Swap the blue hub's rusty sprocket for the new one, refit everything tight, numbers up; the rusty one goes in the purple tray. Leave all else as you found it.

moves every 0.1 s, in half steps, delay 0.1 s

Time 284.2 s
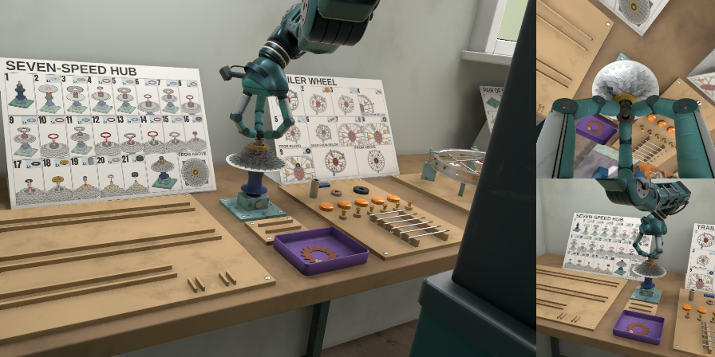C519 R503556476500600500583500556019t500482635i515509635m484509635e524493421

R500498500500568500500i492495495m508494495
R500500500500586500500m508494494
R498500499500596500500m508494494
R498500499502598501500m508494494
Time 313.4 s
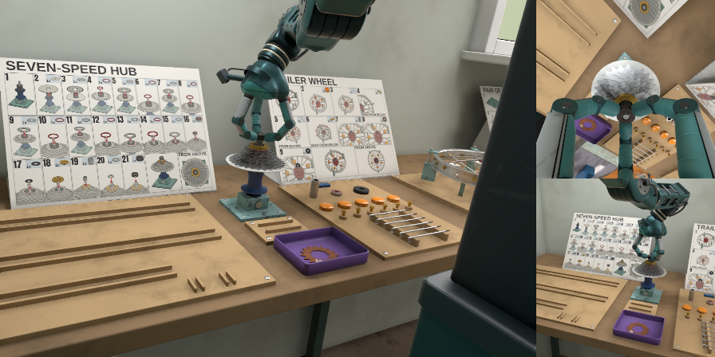C519 R503557475500600500580500560020t500482635i516509635m484509635e524493420

R501500498500612500500t500505497i493496496m507495495
R501500498502614501500i492496495m508495494
R501500498502614501500
R501500498502612501500
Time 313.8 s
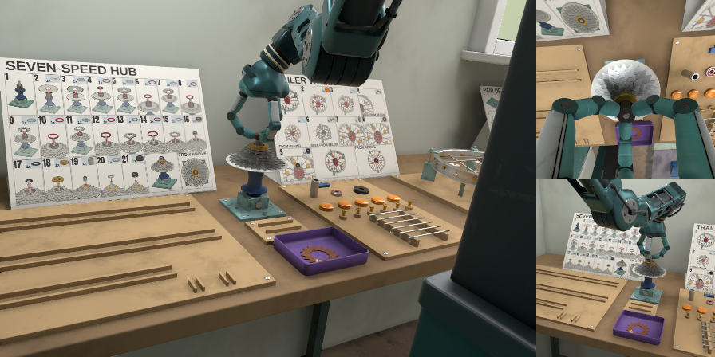C519 R503557476501600500598499482019t500482635i516509635m485509635e526508407

R501498498500610500500t500504497i494496496m506496495
R502498496502600501500t500502499i498499499m502498499
R501498498503580499500t500499500i501500500m499500500
R499498497501522498500t500499500m499501500
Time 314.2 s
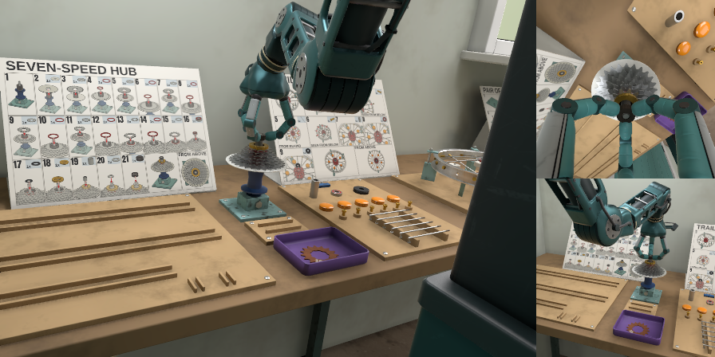C519 R503557476499600499556500417020t500482635i516509635m485509635e523515398

R499500497501458498500t500498500i502501500m498501500
R501502498501416498500t500498500i502501500m498501500
R502500501500398500500m498501500
R501500503500390500500t500499500
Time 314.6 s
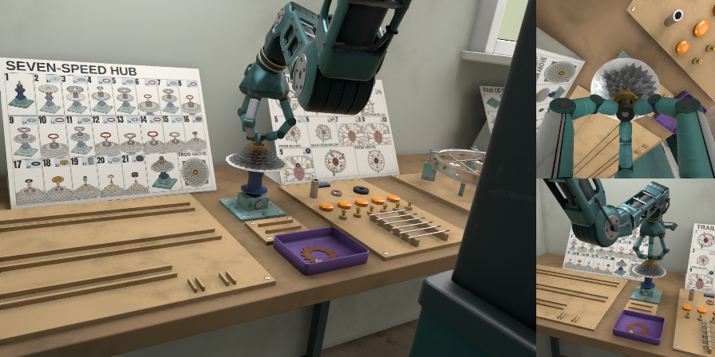C519 R503557475501600500570499428025t500479636i518510636m483510636e524514399

R501500503500388500500t500499500m498501500
R502500501499388502500t500499500
R502498501499388502500t500502501i499499501m501499501
R499498502500388500500t500505501i496498501m503498501
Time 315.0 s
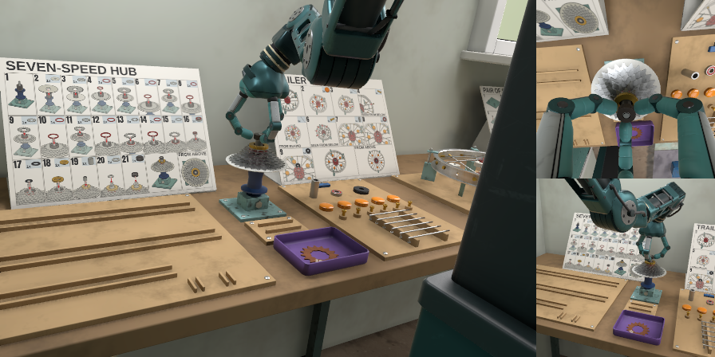C519 R503557475501600500600499503028t500478636i519511636m481511636e526505410

R499498502500390500500m504498500
R497498501499406502500t500500499i499499499m501499499
R498498499498424499500t500502497i496498496m504498497
R499500497498466499500t500505495i492495493m508496494
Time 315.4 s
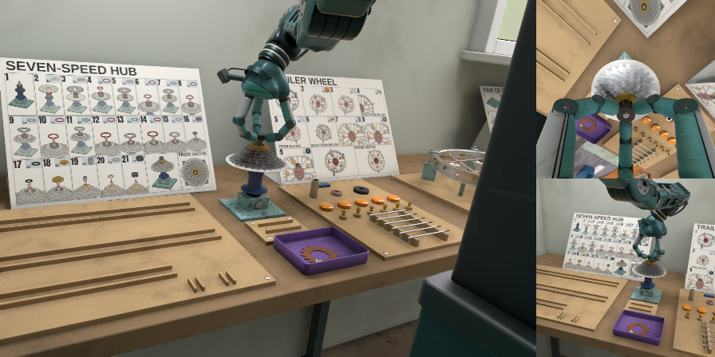C519 R503557475500600500569500572022t500481637i517510637m483510636e523489423

R499500497500518500500t500506496i490494493m509495494
R501500498500560500500t500504498i493496495m507496495
R501498498500588500500t500503499i494497497m506497497
R501498498500604500500i493496496m507496496
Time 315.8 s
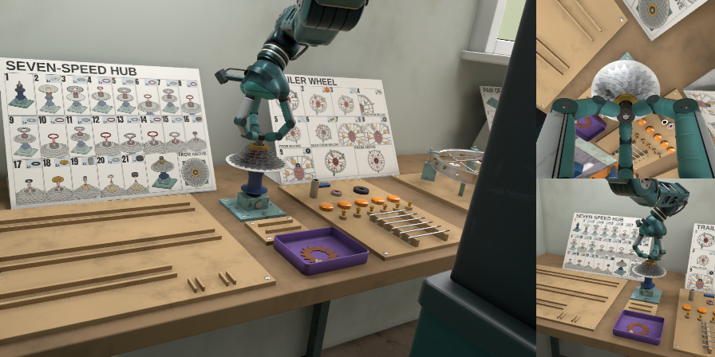C519 R503557476500600500572500569020t500482634i516509635m484509635e523490423

R501500498502612501500t500504498i492495495m508496495
R499500497502614501500t500505497
R499500497502614501500
R499500497502614501500
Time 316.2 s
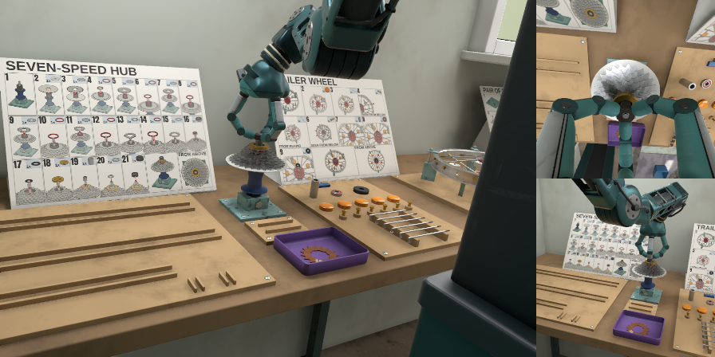C519 R503557476501600500600499498019t500482635i516509635m485509635e526506410

R499500497502614501500
R499498497502600501500
R499498497502558501500
R499498497502520501500
